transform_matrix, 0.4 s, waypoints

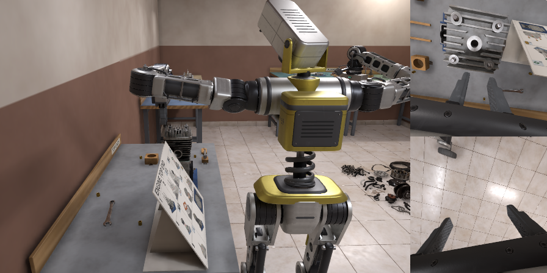R 400 -339 1141, 1 0 -100, 87 50 1, 100. L 316 490 1074, 1 -1 -100, -100 5 -1, 33. Base. Camera -977 339 1431, 95 -2 -32, -2 -100 0
right matrix: -0.502 0.865 0.006 0.400 0.865 0.502 0.003 -0.339 0.000 0.006 -1.000 1.141; gripper: 0.100
left matrix: -0.045 -0.999 0.006 0.316 -0.999 0.045 -0.012 0.490 0.011 -0.007 -1.000 1.074; gripper: 0.033
base: 0.000 0.000 0.000

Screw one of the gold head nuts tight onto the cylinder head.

left matrix: 0.562 -0.825 0.059 0.306 -0.822 -0.565 -0.066 0.537 0.088 -0.011 -0.996 1.052
